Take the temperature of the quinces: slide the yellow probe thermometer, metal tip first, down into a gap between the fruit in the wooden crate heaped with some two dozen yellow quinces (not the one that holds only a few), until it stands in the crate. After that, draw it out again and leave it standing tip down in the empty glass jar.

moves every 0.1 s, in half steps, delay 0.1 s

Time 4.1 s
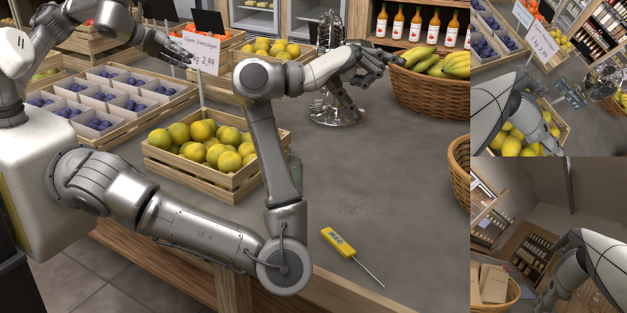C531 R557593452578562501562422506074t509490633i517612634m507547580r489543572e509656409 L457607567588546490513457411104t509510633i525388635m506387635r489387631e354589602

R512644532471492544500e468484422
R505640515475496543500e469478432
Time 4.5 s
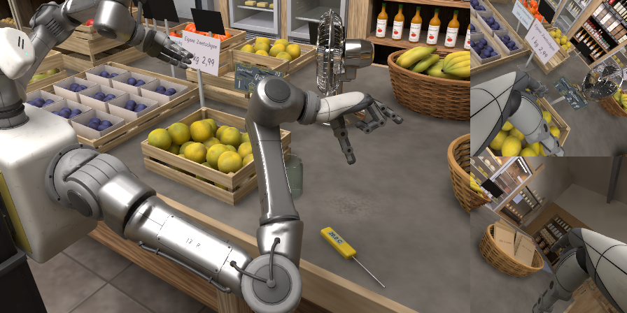C531 R559620457559580492580443521074t509490633i517612634m507547580r489543572e502654392 L457607567588546490513457411104t509510633i525388635m506387635r489387631e354589602

R486612488481502535500e478476454
R484598482484504532500e484474467
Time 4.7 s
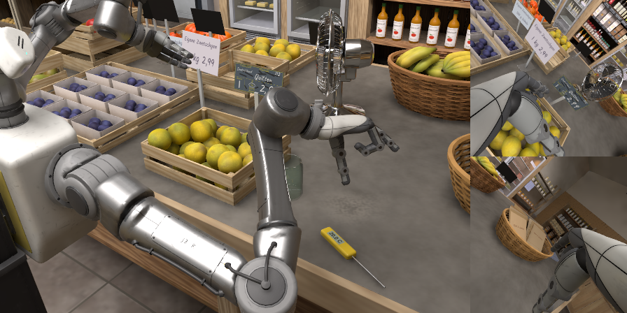C531 R558637456545588483588460524074t509490633i517612634m507547580r489543572e499651386 L457608567588546490513457411104t509510633i525388635m506387635r489387631e354589602

R484582480485506527500e488476474
R482570480488506522500e489480478
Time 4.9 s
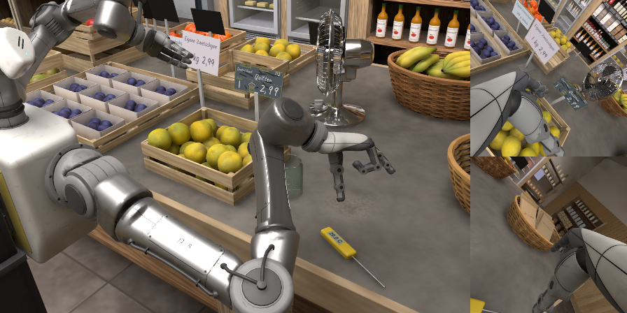C531 R556644455537590479592468525074t509490633i517612634m507547580r489543572e497649382 L457607567588546490513457411104t509510633i525388635m506387635r489387631e354589602

R485552484491504517500e490484482
R487536485493502512500e492488488
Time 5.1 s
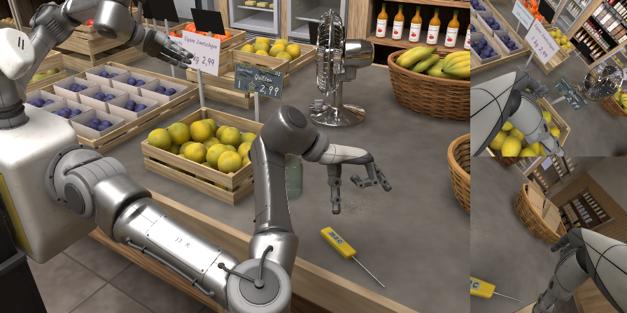C531 R554654452527592473595479524074t509490633i517612634m507547580r489543572e496647380 L457607567588546490513457411104t509510633i525388635m506387635r489387631e354589602

R491520490496502507500e499490496
hold
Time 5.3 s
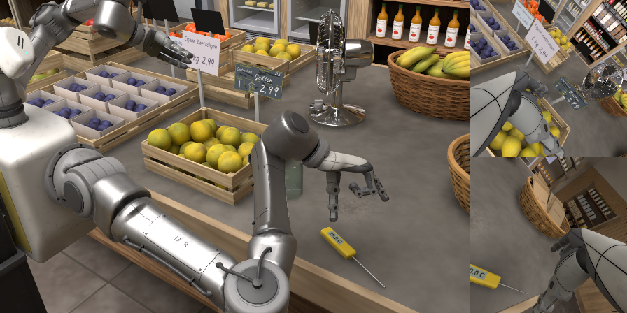C531 R553658450523593471596483523074t509490633i517612634m507547580r489543572e495645379 L457607567588546490513457411104t509510633i525388635m506387635r489387631e354589602

hold
hold
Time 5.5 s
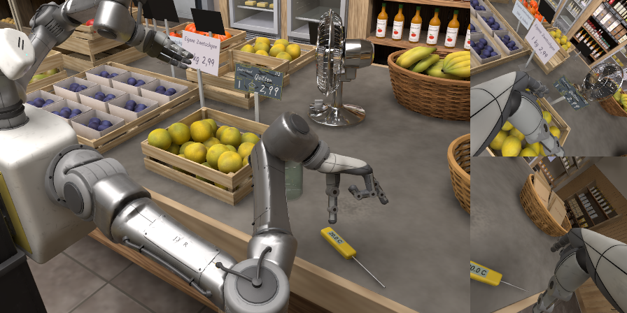C531 R553658450523593470596484523074t509490633i517612634m507547580r489543572e495645378 L457607567588546490513457411104t509510633i525388635m506387635r489387631e354589602

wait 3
R496498499
R496496499
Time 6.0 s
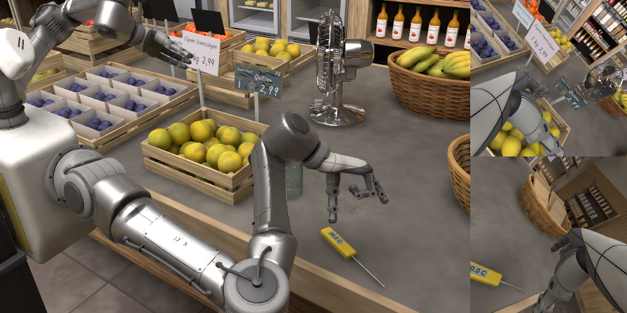C531 R553658450523593470596484523074t509490633i517612634m507547580r489543572e495645378 L457607567588546490513457411104t509510633i525388635m506387635r489387631e354589602

hold
R496496499
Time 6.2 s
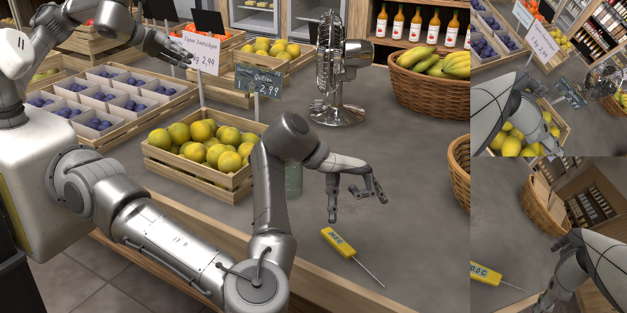C531 R553658450523593471596484523074t509490633i517612634m507547580r489543572e495645378 L457607567588546490513457411104t509510633i525388635m506387635r489387631e354589602

hold
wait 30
R493512512494496500500t501503501i500493502 L494488502
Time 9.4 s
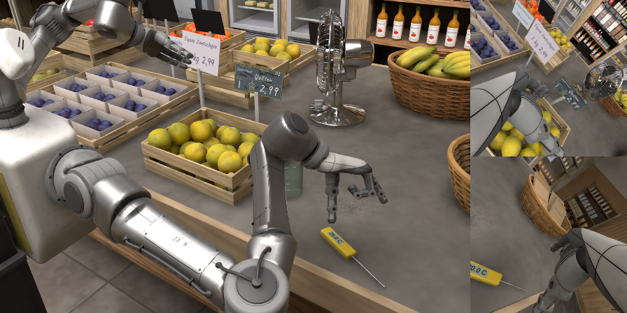C531 R552658450523593471596484523074t509490633i517612634m507547580r489543572e495645378 L457607567588546490513457411104t509510633i525388635m506387635r489387631e354589602

R490530528486492502500t501507501i500490502 L492478502
R484548544480488504500t502510501i500488501 L489466505
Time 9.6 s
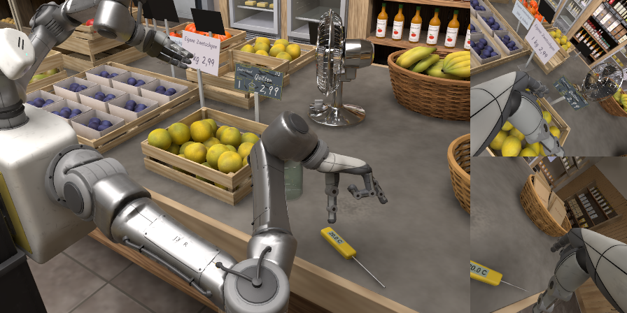C531 R552659451523592469596484524072t509490633i517611634m507547580r489543572e495644378 L457607567588546490513457411104t509510633i525388635m506387635r489387631e353589602

R482560551476484505500t502510500i500489500 L488458508
R482570551474484504500t502509500i500490500 L486450508
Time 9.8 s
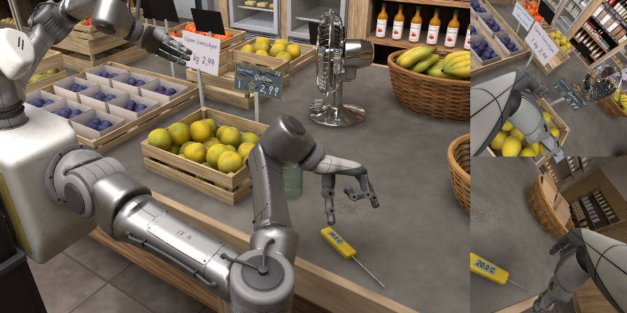C531 R551664455523590464595487529061t510497634i517602636m507547580r489543572e498641381 L457604567588546490513457411104t509510633i525388635m506387635r489387631e353587601

R483574547475484506500t502509500i500491500 L486446508
R486572538478484504500t502510500i500496500 L487450506
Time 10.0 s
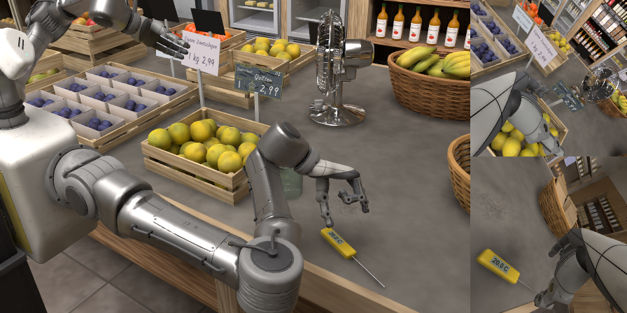C531 R549671460524587456593492535051t511503634i517595636m507547580r489543572e501639385 L455599568588546490513457411104t509510633i525388635m506387635r489387631e351585601

R488566529482486503500t501503500i500497500 L489456505
R491552519490490503500t500503500 L490466503
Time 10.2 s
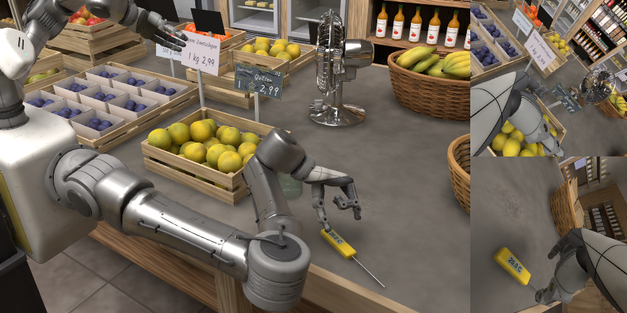C531 R548679464525583450591497540043t512509634i517590636m507547580r489543572e504642390 L454594569588546490513457411104t509510633i525388635m506387635r489387631e350583600

R495536510496496501500t500501500i500497500 L490476503
R497518503t500510499i500490499m500500498r500500498 L494486502
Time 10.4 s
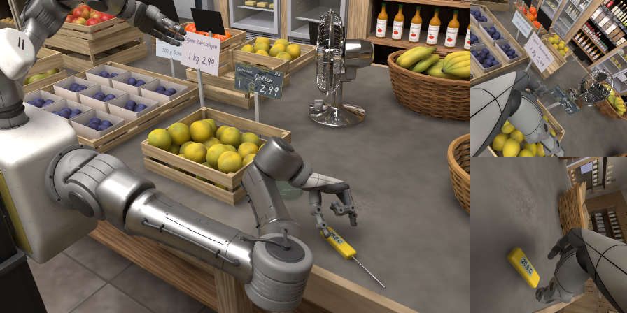C531 R548684466526581447590500544041t512511634i517589636m507547580r489543572e505646393 L454590570588546490513457411104t509510633i525388635m506387635r489387631e349582600

R496504501t500500499i499500500m500500499r501500500
Rt500499500m500500501
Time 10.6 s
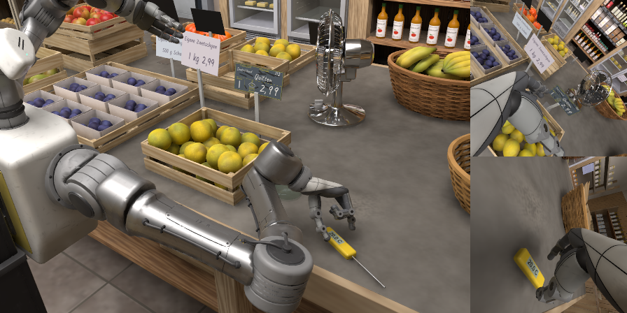C531 R547687466526580447590500544036t513514634i517585635m507547580r489543571e505647393 L453589570588546490513457411104t509510633i525388635m506387635r489387631e349581600

Ri500505500m500500501r500500501
hold
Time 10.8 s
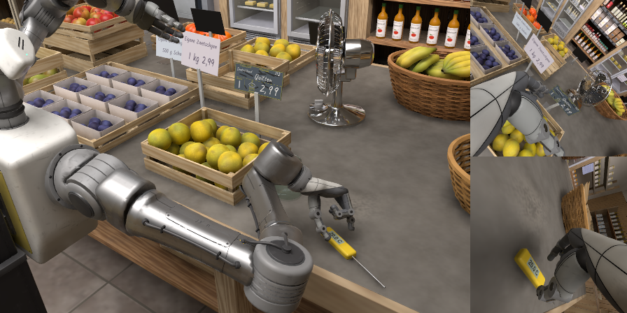C531 R547687467526581447590500544037t513514634i516587636m507547580r490543571e505647394 L453589570588546490513457411104t509510633i525388635m506387635r489387631e349581600

hold
L494498500
hold
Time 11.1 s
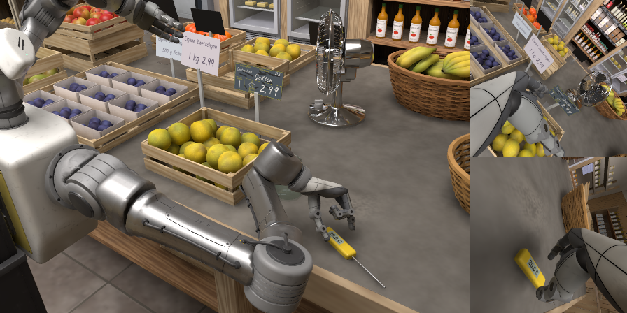C531 R547687467526581447590500544039t512513634i516588635m507547580r489543571e504647393 L453589570588546490513457411104t509510633i525388635m506387635r489387631e349581600

hold
hold
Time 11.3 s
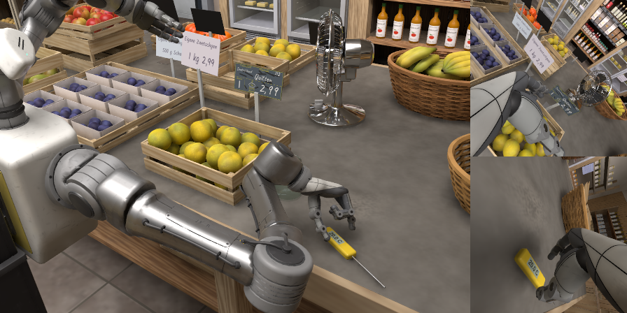C531 R547687467526581447590500544039t512513634i516588635m507547580r489543571e504647393 L453588570588546490513457411104t509510633i525388635m506387635r489387631e348581600

R498498501t500502500i500498500
R498502501t501505500i500495500
R499506498i500495500
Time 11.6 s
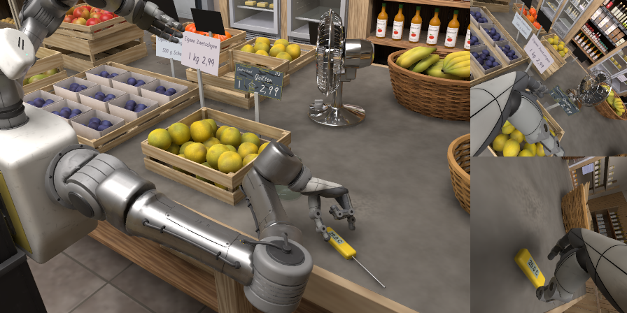C531 R547687467526581447590500544037t513514634i516587635m507547580r489543571e505647393 L453589570588546490513457411104t509510633i525388635m506387635r489387631e348581600

R499510498i500495500
R499510498i500496500
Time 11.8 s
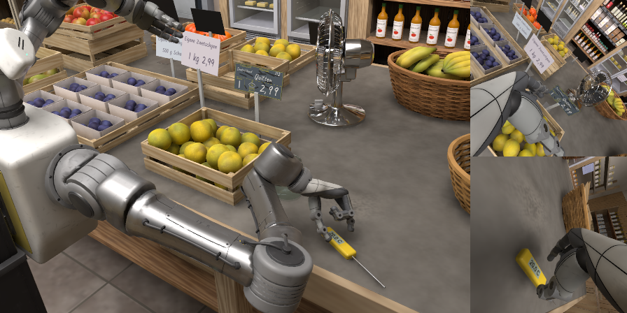C531 R548688466526581447590500544032t513517634i516584635m507547580r489543571e504648393 L453589570588546490513457411104t509510633i525388635m506387635r489387631e348581600

R499510498t500502500
R499508496500500500500t501503500 L496498499
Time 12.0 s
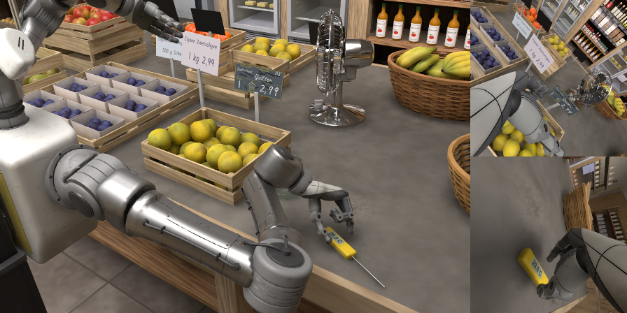C531 R548690466526581447590500544030t513518634i516581635m507547580r489543571e504649393 L453589570588546490513457411104t509510633i525388635m506387635r489387631e348581600

R498508499t500501500i500498500
R498508499t500507499i500492499m500500498r500500498
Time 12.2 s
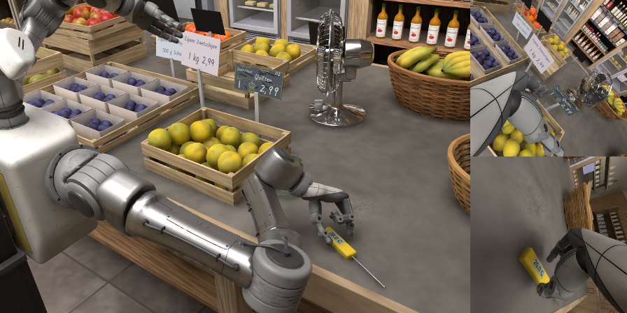C531 R548691466526581447590500544028t513520634i517580635m507547580r489543571e504649393 L453589570588546490513457411104t509510633i525388635m506387635r489387631e348581600

R498510499t500502500i499500500m500500501r500501500
R498510499i500502500m500500501r500500501
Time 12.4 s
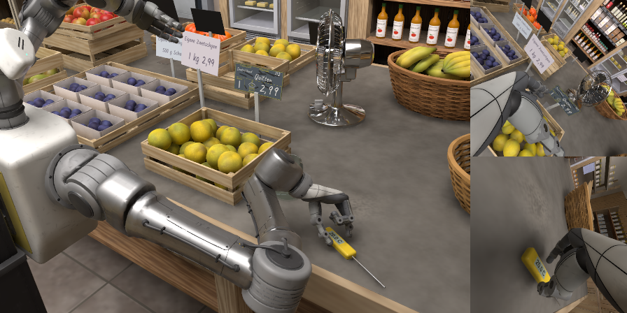C531 R548692466526581447590500544023t514523634i517576635m507547579r489543570e504650393 L453588570588546490513457411104t509510633i525388635m506387635r489387631e348581600

R498508501r500500501
R498506501t500499500
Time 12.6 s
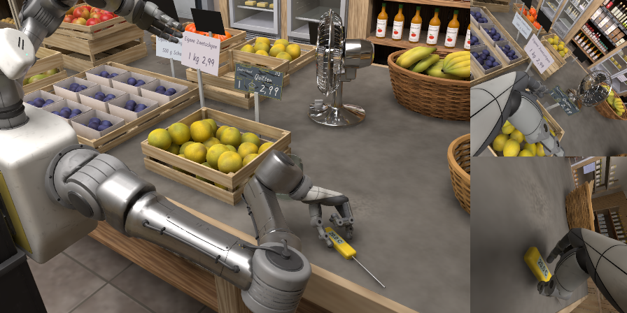C531 R548693466526581447590500544025t514522634i516579635m507547580r489544572e504650393 L453588570588546490513457411104t509510633i525388635m506387635r489387631e348581600

R498506501
R498506499
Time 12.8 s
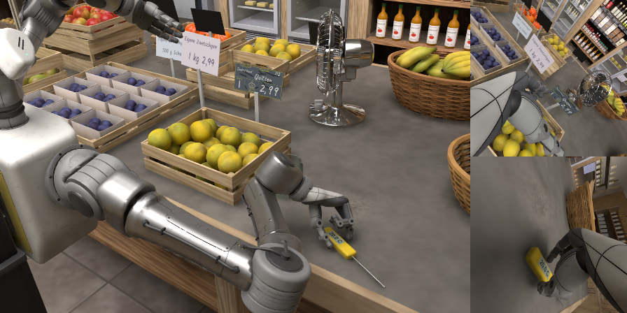C531 R548694466526581447590500544026t514522634i517580635m507547580r489544572e503651393 L453588570588546490513457411104t509510633i525388635m506387635r489387631e348581600

R498506499
R498506499
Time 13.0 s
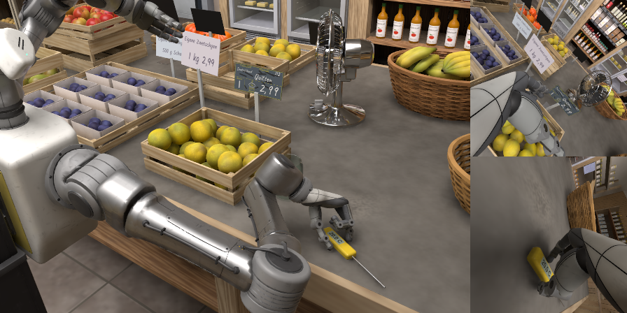C531 R548695466526581447590500544026t514521634i517580635m507547580r489544572e503651393 L453588570588546490513457411104t509510633i525388635m506387635r489387631e348581600

R498506501
R498498499i500501500
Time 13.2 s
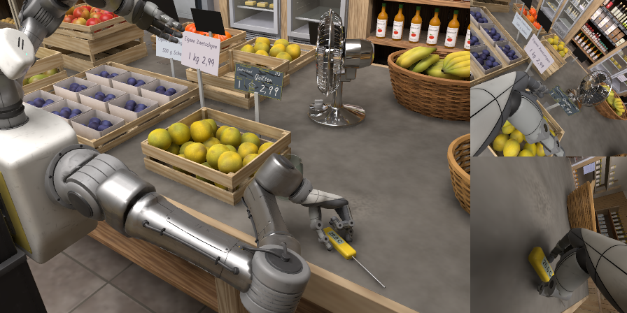C531 R548695466526581447590500544026t514521634i516580635m507547580r489544572e503652393 L453588570588546490513457411104t509510633i525388635m506387635r489387631e348581600

R498496499
Ri501501501
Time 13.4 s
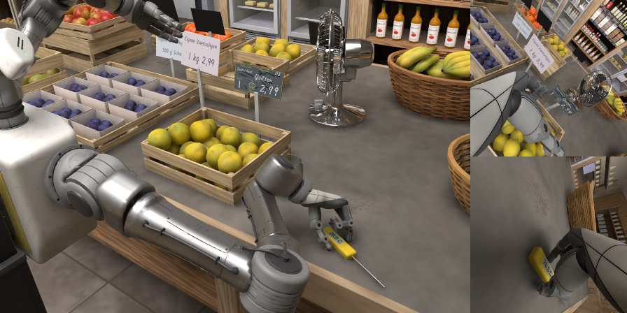C531 R548695466526581447590500544026t514521634i516580635m507547580r489544572e503652393 L453588570588546490513457411104t509510633i525388635m506387635r489387631e348581600

hold
hold
Ri500501500
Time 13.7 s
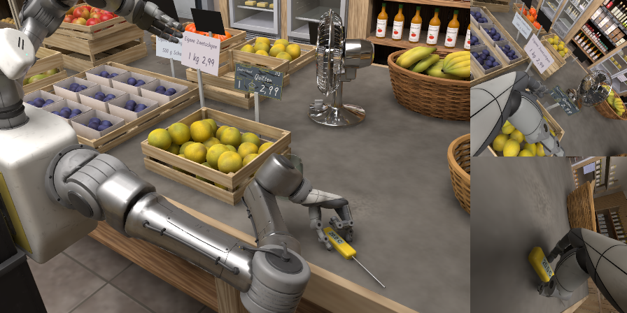C531 R548695466526581447590500544026t514521634i516580636m507547580r489544572e503652393 L453588570588546490513457411104t509510633i525388635m506387635r489387631e348581600

Rt500501500i500497500
Rt501504500i500494500
hold
Rt501504500i500493499
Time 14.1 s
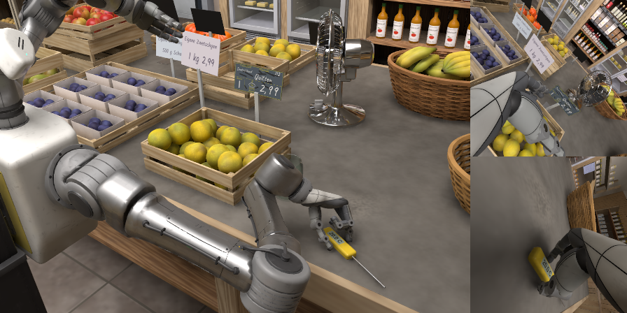C531 R548695466526581447590500544025t514522634i516580636m507547580r489544572e503652393 L453588570588546490513457411104t509510633i525388635m506387635r489387631e348581600

Rt500503500i500493499
Rt500503501i500494500
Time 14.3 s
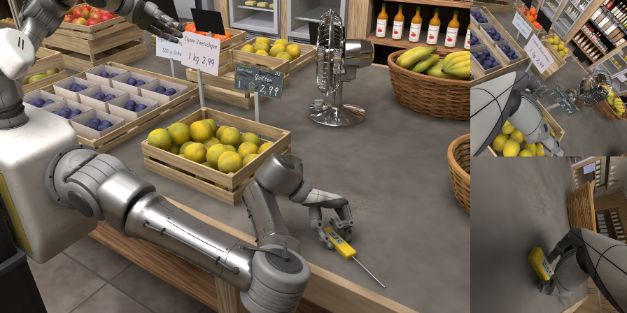C531 R548695466526581447590500544020t514525634i516575636m507547580r489544572e503652393 L453588570588546490513457411104t509510633i525388635m506387635r489387631e348581600

Rt500503500i500496500
Rt501505500i501495500
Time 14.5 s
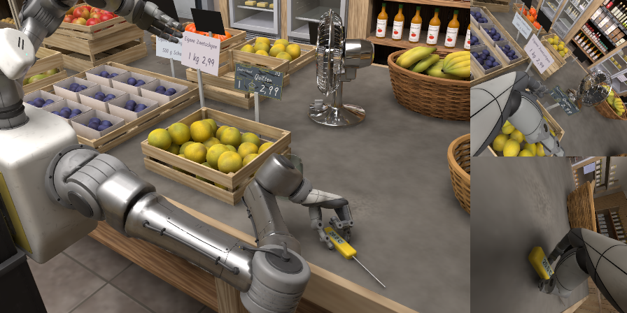C531 R548695466526581447590500544017t515527634i516572635m507547580r489544572e503652393 L453588570588546490513457411104t509510633i525388635m506387635r489387631e348581600

Ri501495499
Rt501511497i502488496m500500497r500500497
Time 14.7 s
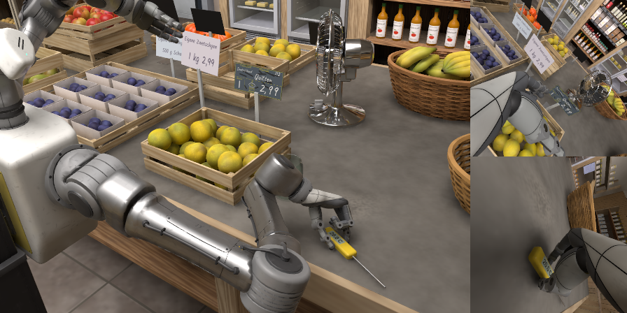C531 R548695466526581447590500544015t515528635i516571636m507547580r489544572e503652393 L453588570588546490513457411104t509510633i525388635m506387635r489387631e348581600

Rt502517495i503481494
Rt501516495i502484495m500500496r500500497
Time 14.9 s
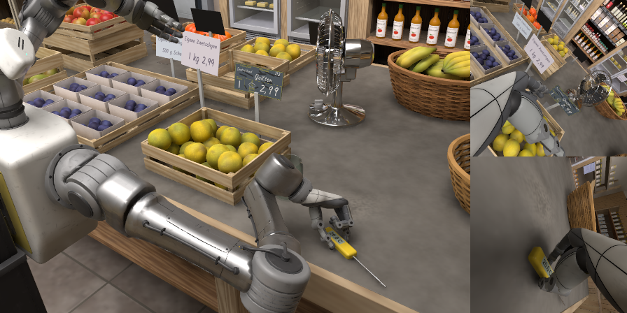C531 R548695466526581447590500544014t515528634i517570635m507547579r489544570e503652393 L453588570588546490513457411104t509510633i525388635m506387635r489387631e348581600

R498494501t500510498i501490498m500500497r500500497
R496478501501498502500t500507498i501492498m500500497r500500497
